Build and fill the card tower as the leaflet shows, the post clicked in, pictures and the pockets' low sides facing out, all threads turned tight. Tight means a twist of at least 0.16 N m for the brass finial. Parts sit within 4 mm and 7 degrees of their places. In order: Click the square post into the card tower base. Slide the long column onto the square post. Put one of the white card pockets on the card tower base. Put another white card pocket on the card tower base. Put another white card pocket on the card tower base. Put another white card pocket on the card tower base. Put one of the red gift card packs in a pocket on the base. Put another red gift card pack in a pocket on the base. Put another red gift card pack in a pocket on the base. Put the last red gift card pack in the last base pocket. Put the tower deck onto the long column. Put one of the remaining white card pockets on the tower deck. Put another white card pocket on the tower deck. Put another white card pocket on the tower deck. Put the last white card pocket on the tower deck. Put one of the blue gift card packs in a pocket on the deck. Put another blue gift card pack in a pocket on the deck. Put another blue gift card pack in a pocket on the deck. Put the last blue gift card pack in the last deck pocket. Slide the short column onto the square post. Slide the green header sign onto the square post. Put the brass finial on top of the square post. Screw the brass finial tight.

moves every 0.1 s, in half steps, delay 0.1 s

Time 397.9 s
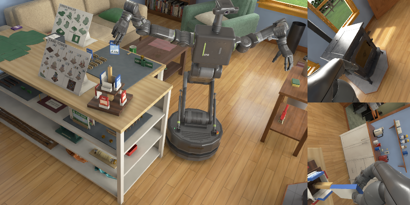C536 R460683644455589502496500400008t514533624i524555626m506556625r490543556l478542551e499690722 L732719668500600500456500590096t515512623i521394624m504394625r487393622l472396602e757686760

hold
R497502488502504501500
R489508475503510503500t502511497
R482524457506516505500
R476544443508522506500
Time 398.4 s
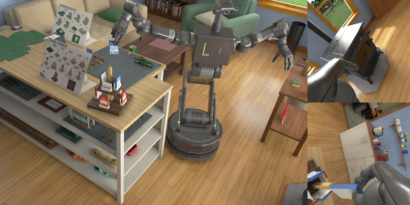C536 R459683643454589504493501400008t514533624i524555626m506556625r490543556l478542551e500689720 L732719668500600500456500590096t515512623i521394624m504394625r487393622l472396602e757686760

R471562429510524507500
R470576427510526507500
R471586434510524507500
R474594442508522506500
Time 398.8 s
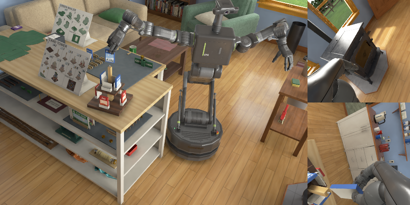C536 R453694631452586517478507403008t514533624i524556626m506556625r490543556l478542551e504688708 L732719668500600500456500590096t515512623i521394624m504394625r487393622l472396602e757686760

R481600456505516504500
R486604467503512503500e500534480
R489598480503508503500e494532495
R494586489
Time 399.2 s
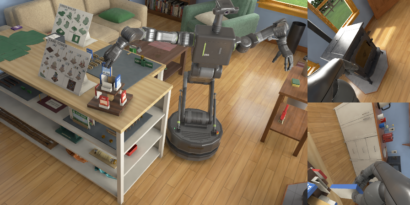C536 R449713621453584527465510407008t514533624i524556626m506556625r490543556l478542551e507693699 L732719668500600500457500590096t515512623i521394624m504394625r487393622l472396602e757686760

R498564495
R500548500
R500524500
R500510500
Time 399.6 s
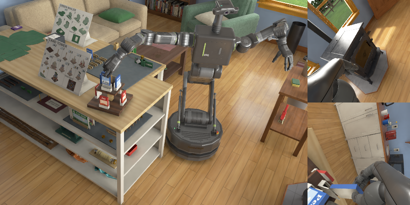C536 R448727620452583529464511407008t514533624i524556626m506556625r490543556l478542551e505698700 L732719668500600500456500590096t515512623i521394624m504394625r487393622l472396602e757686760

hold
hold
hold
R502502501
R503504503497502501500
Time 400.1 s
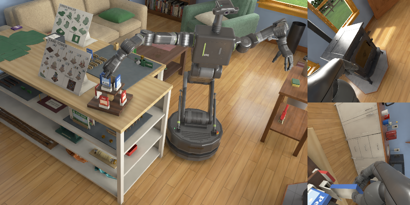C536 R448728620452583528464511407008t514533624i524556626m506556625r490543556l478542551e505699700 L732719668500600500456500590096t515512623i521394624m504394625r487393622l472396602e757686760

R504506506495504502500
R505510509492504503500
R505512509494502504500
R504512506
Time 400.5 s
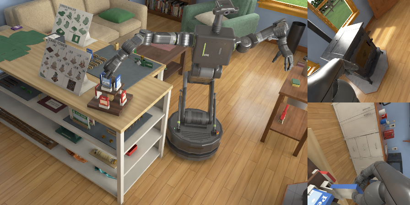C536 R449729621452584527462508408008t514533624i524556626m506556625r490543556l478542551e503700703 L732719668500600500456500590096t515512623i521394624m504394625r487393622l472396602e757686760

R503512503
R502514501
R500516500
R502514501
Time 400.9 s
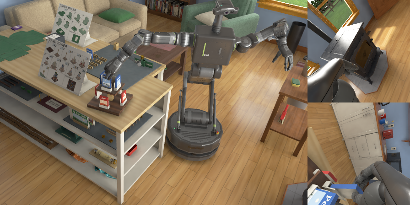C536 R449731622451583526462506408008t514533624i524556626m506556625r490543556l478542551e501701706 L732719668500600500456500590096t515512623i521394624m504394625r487393622l472396602e757686760

R504508500499500497500
R506504501495500496500
R502504505491500496500
R496506509487500494500
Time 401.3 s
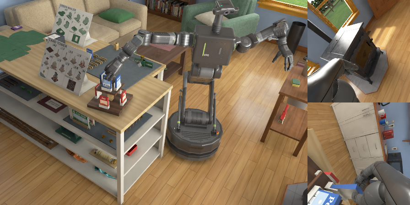C536 R450733622452585524462505408008t514533624i524556626m506556625r490543556l478542551e501702706 L732719668500600500456500590096t515512623i521394624m504394625r487393622l472396602e757686760

R494508508487500494500
R493510506490500493500
R496512505494500495500
R496512505495500497500
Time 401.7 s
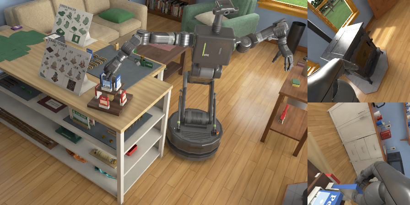C536 R449734623455588518462500408008t514533624i524556626m506556625r490543556l478542551e499704711 L732719668500600500456500590096t515512623i521394624m504394625r487393622l472396602e757686760

R497512503496500498500
R497514503
R498514499
R500512500
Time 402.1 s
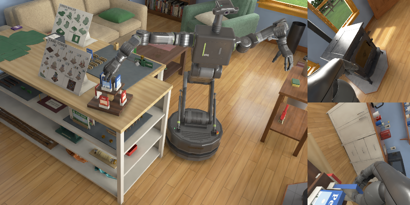C536 R448736624457589516462498408008t514533624i524556626m506556625r490543556l478542551e498705713 L732719668500600500456500590096t515512623i521394624m504394625r487393622l472396602e757686760

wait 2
R500502500
hold
Rt502509498i499495498m500496498
Rt501503499i500498499m500498499
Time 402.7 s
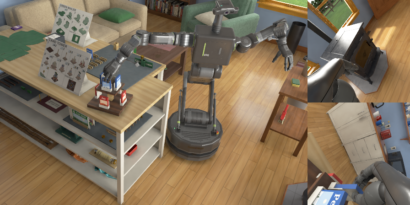C536 R448737624457589516462498408008t514533624i524556626m506556625r490543556l478542551e498705713 L732719668500600500456500590096t515512623i521394624m504394625r487393622l472396602e757686760

Rt500499500i500501500m500501500
Ri500501500
Rt500499500i500502500m500502500
Rt500498500i500502500m500503500
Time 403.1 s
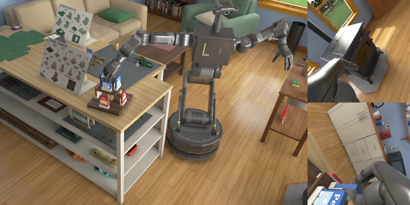C536 R448737624457589516462498408011t514532624i524557626m506558626r490543556l478542551e498705713 L732719668500600500456500590096t515512623i521394624m504394625r487393622l472396602e757686760

Rt500495500i500506500m500506500r500500501l500500501
Ri500507500m500506500r500500503l500499504
Rt501499500r500499503l500499503
Rr500498506l501498505
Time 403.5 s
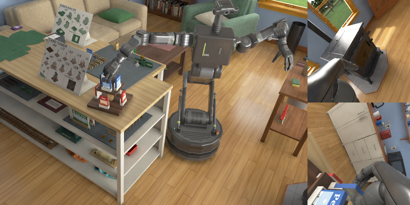C536 R448737624457589516462498408020t514528624i524562626m506563626r490543557l478541552e498705713 L732719668500600500456500590096t515512623i521394624m504394625r487393622l472396602e757686760

Rr500499504l500500503
R503488499r500500504l500501503
R503470499r500500502l501500502
R501444498r500500502l501500501
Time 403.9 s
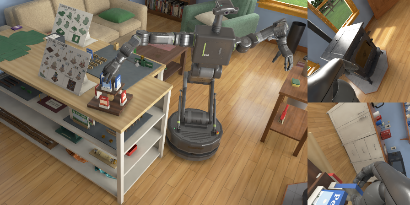C536 R448737624457589516462498408022t515528624i524565626m506565626r490541563l478540557e498705713 L732719668500600500456500590096t515512623i521394624m504394625r487393622l472396602e757686760

R500426500t500499500i500502500m500502500r500500502l500499501e511466485
R500408500t500498500r500500502l500499501
R502398501r500499501
R502402501t500499500
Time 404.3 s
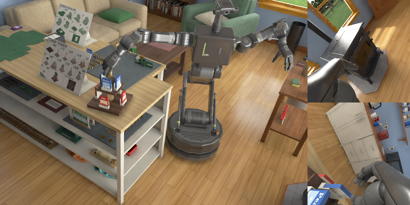C536 R448723624457589516462498408024t515528624i524566626m506566626r490541565l478540559e500699710 L732719668500600500456500590096t515512623i521394624m504394625r487393622l472396602e757686760

R500412500l501500501
R500434500
R500454500
R500478500
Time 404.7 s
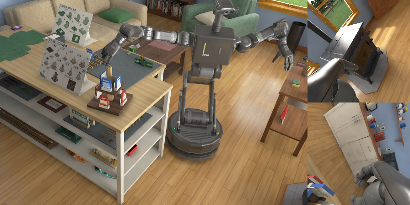C536 R448705624457589515462498408025t515527624i524567626m506567626r490540566l479539560e504692705 L732719668500600500456500590096t515512623i521394624m504394625r487393622l472396602e757686760

hold
hold
hold
B494500498
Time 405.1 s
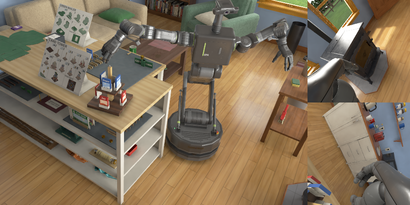C536 R448702624457589516462498408025t515527624i524567626m506567626r490540566l479539560e506690703 L732719668500600500457500590096t515512623i521394624m504394625r487393622l472396602e757686760

B482499493
B468498487
B456497483
B447497479
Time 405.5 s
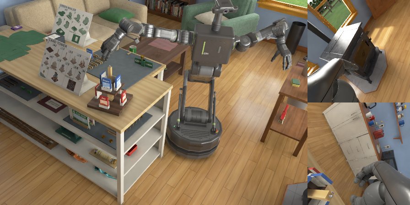C536 R445702636457589517460498409025t515527624i524567626m506567626r490540566l479539560e505690712 L730719674500600500459499591096t515512623i521394624m504394625r487393622l472396602e757686764

R501500503 B442497477
B442498477
B445498478
B452498481
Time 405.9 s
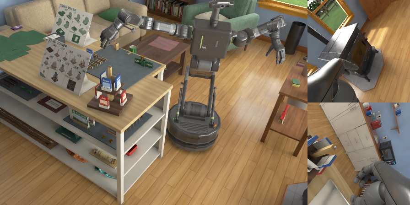C536 R440702673459589519454498411025t515527624i524567626m506567626r490540566l479539560e504690743 L726719692500600500465500594096t515512623i521394624m504394625r487393622l472396602e759686779

B461498484
B474498490
B487499495
B493495496
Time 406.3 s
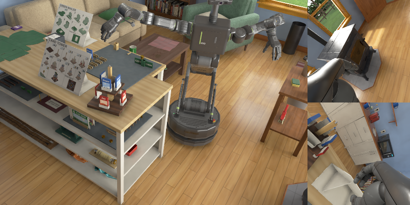C536 R438701696459589521450497413025t515527624i524567626m506567626r490540566l479539560e505690766 L725719704500600500468500595096t515512623i521394624m504394625r487393622l472396602e761686790

B489487493
B478475487
R492502512498500499500 B468466481
B461458477
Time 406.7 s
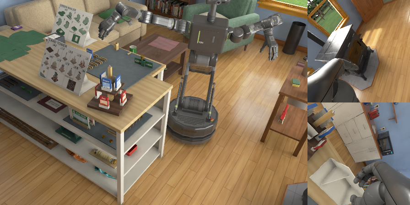C536 R433702702459589522449498414025t515527624i524567626m506567626r490540566l479539560e501690774 L720720705500600501470499595096t515512623i521394624m504394625r487393622l472396602e757686793

R497502507 B458455475
B458455476
B462460477
B468466481
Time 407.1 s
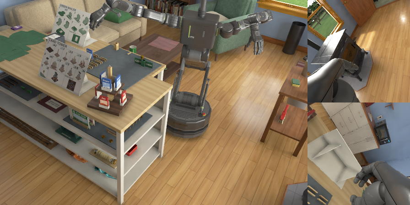C536 R410702743462589525442498418025t515527624i524567626m506567626r490540566l479539560e486690804 L697719723500600500478500597096t515512623i521394624m504394625r487393622l472396602e743686805

B476474485
B486485492
hold
hold
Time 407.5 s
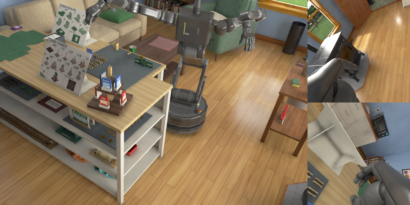C536 R401702763463589526439497421025t515527624i524567626m506567626r490540566l479539560e477690824 L686718732500600500481500598096t515512623i521394624m504394625r487393622l472396602e735686813

hold
hold
hold
hold
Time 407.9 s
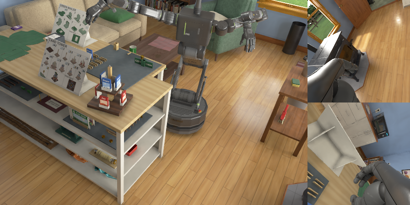C536 R402702761462589526439498420025t515527624i524567626m506567626r490540566l479539560e478690823 L687719731500600500481500598096t515512623i521394624m504394625r487393622l472396602e735686813

hold
hold
R497518505499500497500
R495538511497500497500
R491564520496498494500
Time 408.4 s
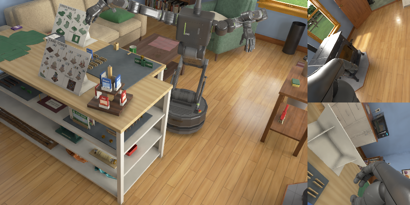C536 R401703761463589526439498420025t515527624i524567626m506567626r490540566l479539560e477691824 L687719731500600500481500598096t515512623i521394624m504394625r487393622l472396602e735686813

R489582524497498492500
R487598529495498491500
R488608532495498491500
R486614535493498490500
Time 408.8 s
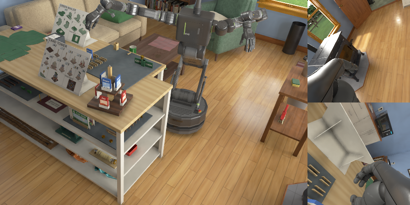C536 R400715765466591524440499420025t515527624i524567626m506567626r490540566l479539560e474699832 L687719731500600500481500598096t515512623i521394624m504394625r487393622l472396602e735686813

R487614534495498491500
R485612533495498491500e494534541
R486610531496498494500e497526536
R488604532498498495500
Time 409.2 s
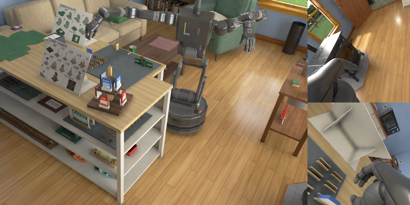C536 R397737772471594520441500419025t515527624i524567626m506567626r490540566l479539560e472708842 L687719731500600500481500598096t515512623i521394624m504394625r487393622l472396602e735686813

R490590526497498497500
R492570518
R494548513
R497526505
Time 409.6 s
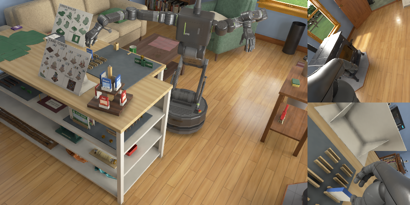C536 R394758778474595518442500418025t515527624i524567626m506567626r490540566l479539560e472712847 L687719731500600500481500598096t515512623i521394624m504394625r487393622l472396602e735686813

hold
hold
hold
R500510500501500498500
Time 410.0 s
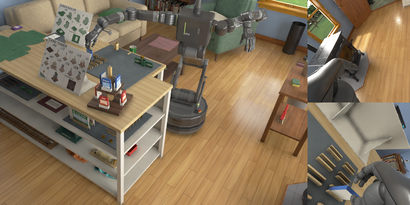C536 R394761779474595518442500418025t515527624i524567626m506567626r490540566l479539560e472713847 L687719731500600500481500598096t515512623i521394624m504394625r487393622l472396602e735686813

R503522499
R503532499
R501536498
R500534500
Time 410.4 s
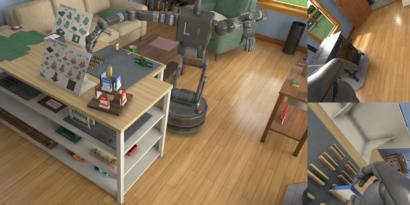C536 R394765779475595518442500418025t515527624i524567626m506567626r490540566l479539560e472714847 L687719731500600500481500598096t515512623i521394624m504394625r487393622l472396602e735686813

R501526498
R501514498
R501506498
hold
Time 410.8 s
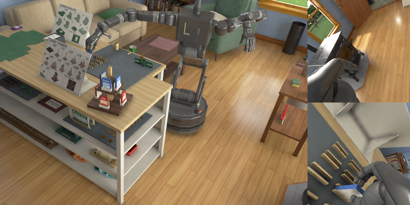C536 R394769779475595518442500418025t515527624i524567626m506567626r490540566l479539560e472715847 L687719731500600500481500598096t515512623i521394624m504394625r487393622l472396602e735686813

Rt500503500i500495500m500497500
Rt500505500i500493500m500494500
Rt500505500i500493500
Rt500505500i500493500m500494500
Rt500504500i500493500m500494500
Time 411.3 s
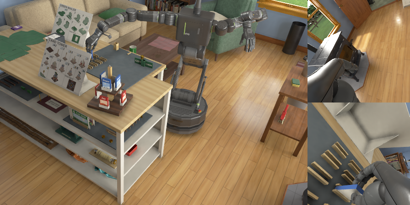C536 R394769779475595518442500418014t515531624i524560626m506561626r490540566l479539560e472715847 L687719731500600500481500598096t515512623i521394624m504394625r487393622l472396602e735686813

Rt500504500i500493499m500494499
Rt500500499i499498499m500494500
Rt500504499i499496499m500499499
Rt501510497i499494498m500498498r500500499l500500499
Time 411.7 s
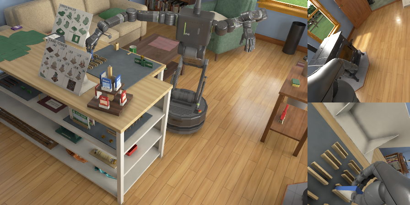C536 R394769779475595518442500418010t515531625i524556626m506555626r490540566l479539560e472715847 L687719731500600500481500598096t515512623i521394624m504394625r487393622l472396602e735686813

Rt501514496i499493497m500497497r500500497l500500497
Rt501514496i498492497m500495498
Rr500500497l501500497
Rr500500497
Rr500500497l501501498
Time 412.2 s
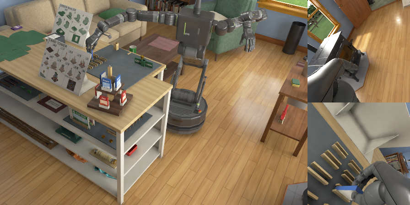C536 R394769779475595518442500418008t515533624i524556626m506556625r490540563l479539557e472715847 L687719731500600500481500598096t515512623i521394624m504394625r487393622l472396602e735686813

Rr500500497l500500498
hold
Rr500501497l500500498
hold
R500492500
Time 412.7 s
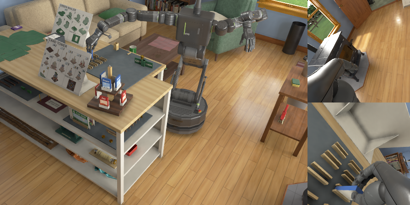C536 R394769779475595518442500418008t515533624i524556626m506556625r491540558l479540553e472715847 L687719731500600500481500598096t515512623i521394624m504394625r487393622l472396602e735686813

R500476500r499501499l500501499
R500460500
R503456499
R501466498r500501499l500501499
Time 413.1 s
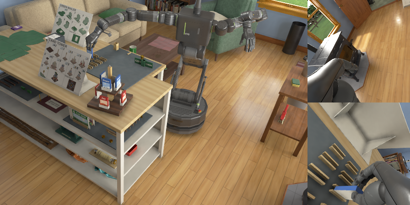C536 R394765779475595518442500418008t515533624i524556626m506556625r490541557l478541552e472714847 L687719731500600500481500598096t515512623i521394624m504394625r487393622l472396602e735686813

R500484500
hold
hold
hold
R501496498 L500498500
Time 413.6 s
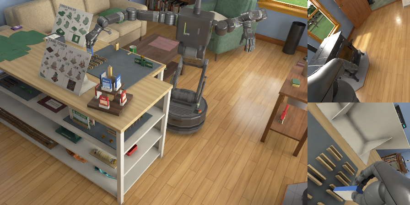C536 R394760779475595518442500418007t515533624i524555626m506556626r490542556l478542551e472713847 L687719731500600500481500598096t515512623i521394624m504394625r487393622l472396602e735686813

R501484498e502492501 L502488501e501484503
R501468498e502482501 L502472501e502464505
R502454501497502501500e504474500 L502456501e503452503
R502450501e503474497 L502450501e503452499
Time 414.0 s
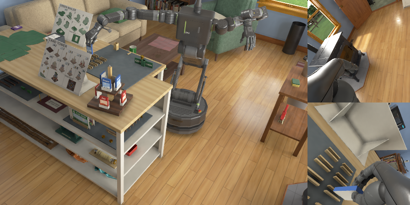C536 R394755779475595518442500418007t515533624i524555626m506556626r490542556l478542551e472712847 L687714731500600500481500598096t515512623i521394624m504394625r487393622l472396602e735683814

R501456498500500500500e504474495 L500456500500500500500e505456498
R501462498e503470493 L501462498e505456498
R500462500e504468495 L501464498e505456498
R501460498e504468495 L501462498e505456498
